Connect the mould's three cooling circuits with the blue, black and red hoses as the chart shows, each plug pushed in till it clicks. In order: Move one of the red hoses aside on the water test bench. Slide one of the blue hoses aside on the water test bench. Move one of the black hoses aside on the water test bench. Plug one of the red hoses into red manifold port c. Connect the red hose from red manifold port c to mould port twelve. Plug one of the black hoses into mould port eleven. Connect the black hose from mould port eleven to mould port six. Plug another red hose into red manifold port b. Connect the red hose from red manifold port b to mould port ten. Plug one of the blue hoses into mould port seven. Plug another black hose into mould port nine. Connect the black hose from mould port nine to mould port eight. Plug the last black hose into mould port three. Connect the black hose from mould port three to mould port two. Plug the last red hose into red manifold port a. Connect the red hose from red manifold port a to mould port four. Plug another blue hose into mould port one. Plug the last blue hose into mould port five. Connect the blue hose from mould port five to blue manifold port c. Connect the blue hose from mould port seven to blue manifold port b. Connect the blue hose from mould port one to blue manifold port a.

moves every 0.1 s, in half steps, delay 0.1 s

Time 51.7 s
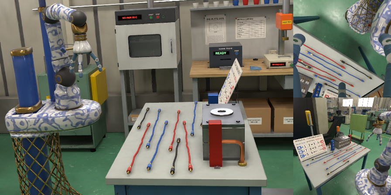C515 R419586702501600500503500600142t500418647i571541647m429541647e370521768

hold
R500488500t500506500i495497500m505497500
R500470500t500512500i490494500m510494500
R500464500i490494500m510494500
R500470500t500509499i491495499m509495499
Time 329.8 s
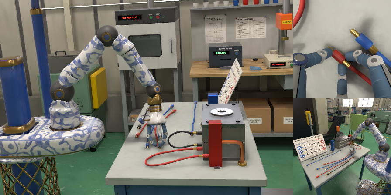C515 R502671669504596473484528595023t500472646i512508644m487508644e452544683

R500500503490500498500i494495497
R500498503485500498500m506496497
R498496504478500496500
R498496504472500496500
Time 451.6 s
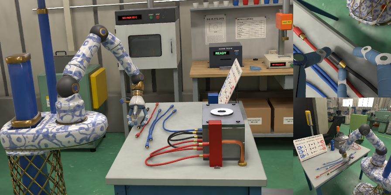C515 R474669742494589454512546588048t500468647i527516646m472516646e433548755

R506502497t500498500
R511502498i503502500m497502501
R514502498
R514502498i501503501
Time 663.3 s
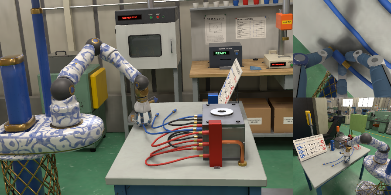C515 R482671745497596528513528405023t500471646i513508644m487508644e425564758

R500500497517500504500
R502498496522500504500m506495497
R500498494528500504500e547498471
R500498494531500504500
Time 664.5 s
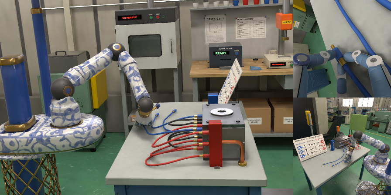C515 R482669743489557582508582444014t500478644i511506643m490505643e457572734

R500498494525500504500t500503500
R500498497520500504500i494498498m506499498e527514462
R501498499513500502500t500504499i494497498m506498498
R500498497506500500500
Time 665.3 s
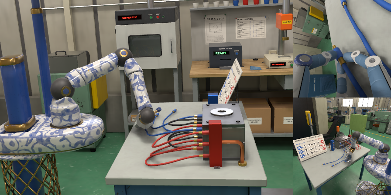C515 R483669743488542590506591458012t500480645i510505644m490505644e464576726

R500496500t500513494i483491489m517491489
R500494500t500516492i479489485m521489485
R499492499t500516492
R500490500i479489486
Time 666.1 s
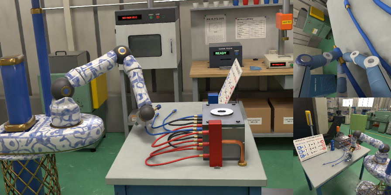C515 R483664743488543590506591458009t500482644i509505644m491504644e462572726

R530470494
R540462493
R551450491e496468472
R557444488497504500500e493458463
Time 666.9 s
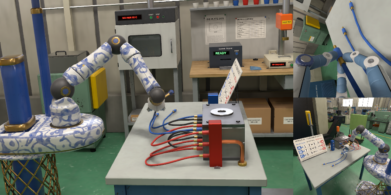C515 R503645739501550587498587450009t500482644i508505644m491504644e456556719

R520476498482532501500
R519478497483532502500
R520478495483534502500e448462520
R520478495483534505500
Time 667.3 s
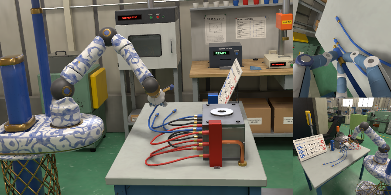C515 R508640738521560577483580442009t500482644i508505644m491504644e445547723

R520484495483532505500
R523488492483532505500
R524494491483532508500
R525496488484534509500
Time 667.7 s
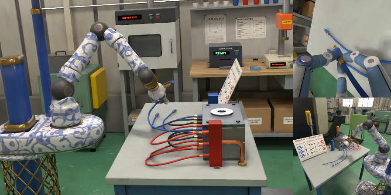C515 R513638736534571562464571439009t500482644i508505644m491504644e436542726

R526498487486534508500
R527498488488534508500e478500526
R529498487490534507500
R529500487491536505500
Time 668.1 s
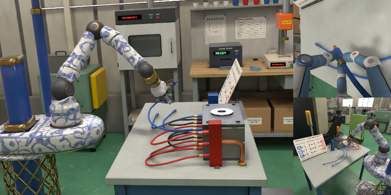C515 R520638733544578545445563445009t500482644i508505644m491504644e432541731

R528500486494536505500
R529498487496536504500
R529498487496538501500i480488485
R530500486497538500500
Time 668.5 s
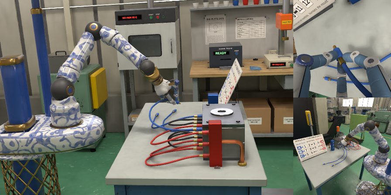C515 R526638729552580529430559461009t500482644i508505644m491504644e430543735

R530500486499536499500e499518528
R532500484500536494500e499520528
R532500484502536490500e498518524
R532502484502532485500e501520521
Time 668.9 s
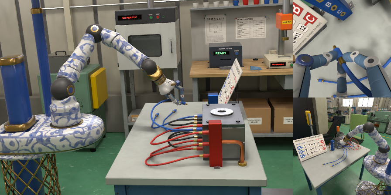C515 R534638725560578515424562482009t500482645i509504644m491504644e430547740

R529506487504528478500e499526531
R523514490503524473500e495546551
R517522492500524470500e488582582
R513530496500522467500e479620601
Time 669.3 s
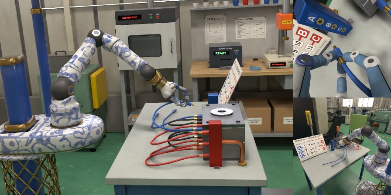C515 R539641723575566503434575498009t500482645i509504644m491504644e429557751

R511532500499520466500
R511536500496520466500e467658585
R514550501497516470500e466674569
R518562502498512477500e474676543
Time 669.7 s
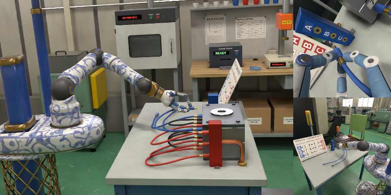C515 R542650722587548491453588505009t500482645i509504644m492504644e424589768

R523562498499506487500
R523554498e503602500
R520542495499500499500e506576495
R517530498e509548492
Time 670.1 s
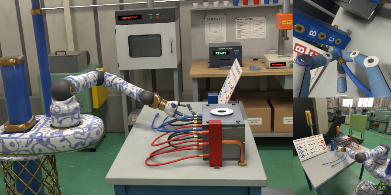C515 R547661722589543488457590506009t500482645i509504644m492504644e424612769

R510516499
Rm519490487
hold
hold
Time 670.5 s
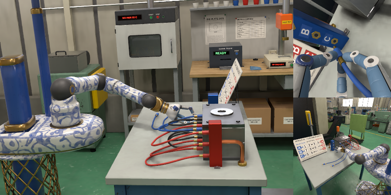C515 R549663722590543488458590506009t500482645i509504644m492504644e425615769

R506502497499502499500
R511506498499504496500e503526494
R517508498500504494500e502538493
R520510498500504494500e503538492
R516508496e503530492
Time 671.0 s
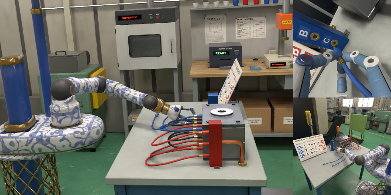C515 R552665721590540486460592507009t500482645i509504644m492504644e425621767

R511506498500502497500e505520493
R510502499e506512495
R510500499
R511500498
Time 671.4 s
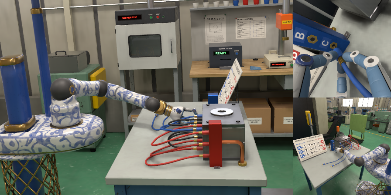C515 R554666720591539484462592507009t500482645i509504644m492504644e427624766

R511500498
R511498498
R510498499
R507500499
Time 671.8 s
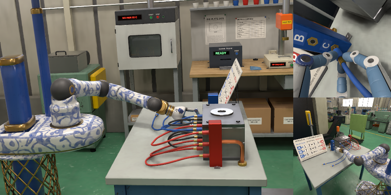C515 R557666720591539484462592507009t500482645i509504644m492504644e429623765

hold
hold
R510500499t500517491i477488482m520488486
R514500498t500518490i476487481m521487485
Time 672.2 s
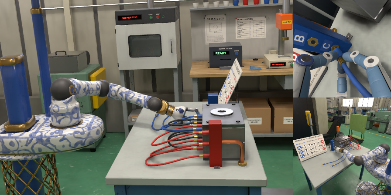C515 R557666720591539484462592507009t500482644i509504644m492504644e429623765

R516500496
R514500498
R519500497
R520500495
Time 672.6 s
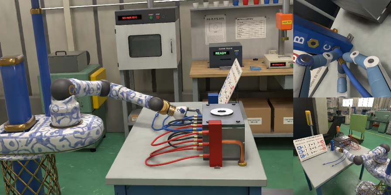C515 R558666720591539484462592507008t500483644i508505644m492505644e430623764

R523500495t500517491i477487483m523487483
R523500495
hold
hold
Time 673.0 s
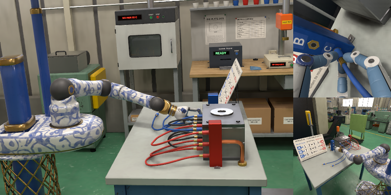C515 R560666720591539485462592507008t500483644i509506644m492506643e432622764

R510502496t500513494i482489488m517489488
R503502497t500504498i493496497m506496497
R503502497t500499500i500501500m500501500
Ri501501500m500501500
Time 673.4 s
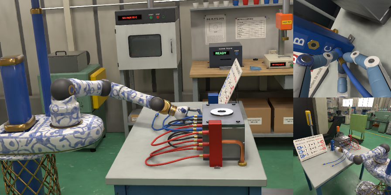C515 R559666720591539485462592507009t500482644i509505644m491505644e431623764

Rt500499500i501501500m499501500
R503498497
R494482500e491496505
R484462501t500498499i502501500m499501500e485486511
R472444499503494506500t500490501i513506501m488506501e485458516
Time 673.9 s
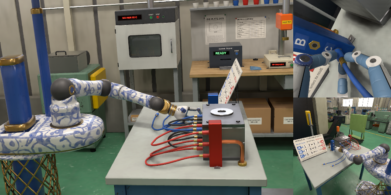C515 R559663720591539484462592507016t500481644i512508645m488509645e429621765

R463440496505488514500t500487502i518509501m483509501e492432515
R466454493509478527500i515508501m485508501
R472466493514470536500t500495501i508504501m491504501
R476474489518464538500
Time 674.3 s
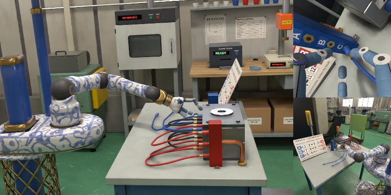C515 R552652720586551498449586506046t500469646i527515646m474516646e433603765

R478474491520460536500e569414448
R479474492518458535500e572430437
R479472492518456532500e571442429
R473466492514454530500e565452429
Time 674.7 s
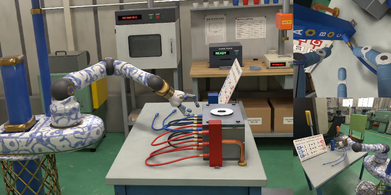C515 R546647719567569528429570498048t500468646i528516646m472516646e447588754

R469462490506452527500e552462436
R466460493488454519500e528480463
R465458494471458513500
R465460497466458510500
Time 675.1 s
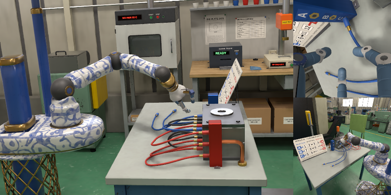C515 R539639718542580543423557471048t500468646i528516646m472516646e453582746

R465464494464458508500
R464474487464458511500e497500503
R463482483465458513500e501506501
R464492476471458513500e499488496
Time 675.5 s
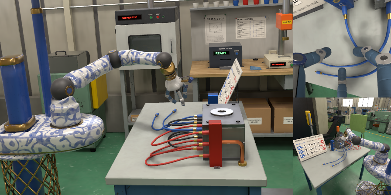C515 R531633715525592530435539435048t500468646i528516646m472516646e451582747

R466498474474460513500e502486493
R469498475478466512500
R471500478484474509500
R474500480491486505500
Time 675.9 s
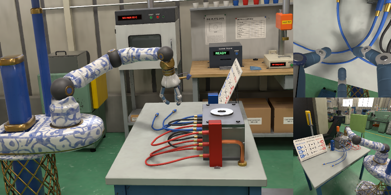C515 R523632709511598518453521414048t500468646i528516646m472516646e451580747

R478500482
R486500488
hold
hold
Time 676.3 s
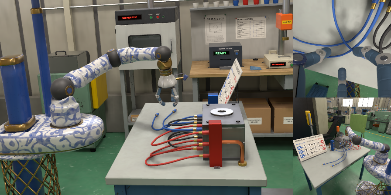C515 R519632706509598516456518412048t500468646i528516646m472516646e450580747

hold
B500501500
B500506500
B501513500
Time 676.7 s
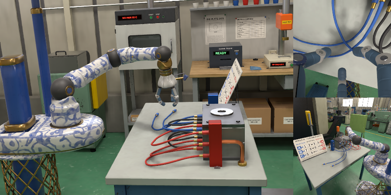C515 R519632707509598516456518412048t500468646i528516646m472516646e451580748

B501519500
B501525500
B501531500
B502536501
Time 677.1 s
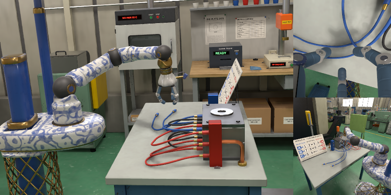C515 R520632718509598516456518412048t500468646i528516646m472516646e451580759

B502541501
B502545500
B503548500
B503550501
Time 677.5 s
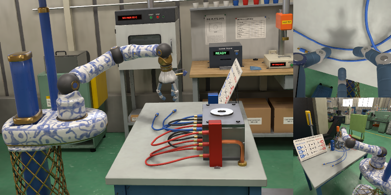C515 R521632738509598516456518412048t500468646i528516646m472516646e453580778

B502552501
R499498501 B502551501
B503552500
B503550500
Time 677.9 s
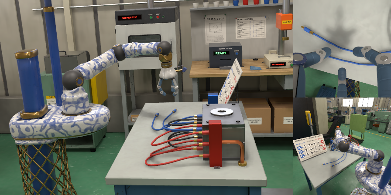C515 R523632761509598516456518412048t500468646i528516646m472516646e454580801

B502548500
B502546501
B502542501
B502537500
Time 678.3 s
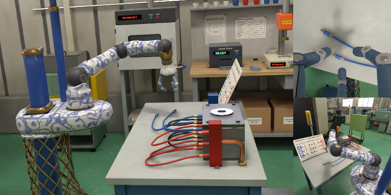C515 R524632781508598516456518412048t500468646i528516646m472516646e455580821

B502532500
B501526500
B501520500
B501513501
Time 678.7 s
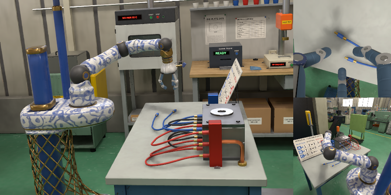C515 R525632793509598516456518412048t500468646i528516646m472516646e456580833

B500507500
hold
hold
hold
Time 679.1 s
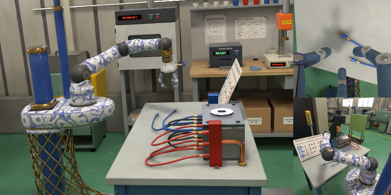C515 R525632794509598516456518412048t500468646i528516646m472516646e456580835

hold
hold
R499516501
R497534503
R496550504
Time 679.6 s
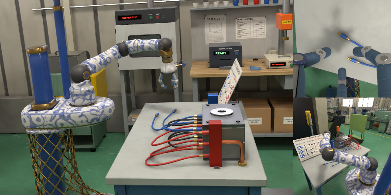C515 R524635795509598516456518412048t500468646i528516646m472516646e456581836

R495560507e499536514
R494568508
R493574507499500501500
R494566505
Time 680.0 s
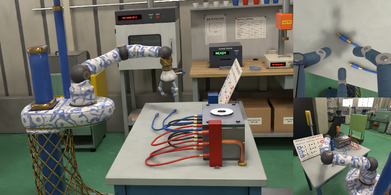C515 R523649796508598516456518412048t500468646i528516646m472516646e455588838

R496552504e498532510
R496538504
R497526503
R499512501
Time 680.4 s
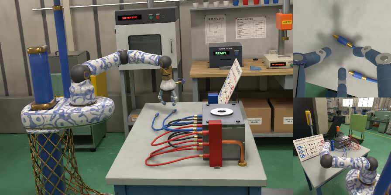C515 R522659797508599515456517412048t500468646i528516646m472516646e455593840

hold
R500500500
hold
R501500499
R509510498
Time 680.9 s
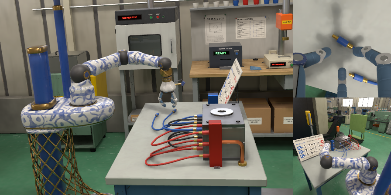C515 R522661797508598516456517412048t500468646i528516646m472516646e455594840

R516522496
R519528497
R516530496
R509526498
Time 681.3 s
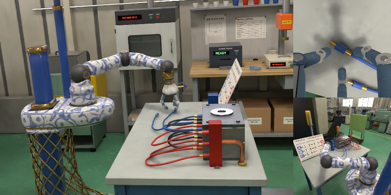C515 R526666796507599516456517412048t500468646i528516646m472516646e458596838

R503518497e500514500
Re499510501
hold
hold
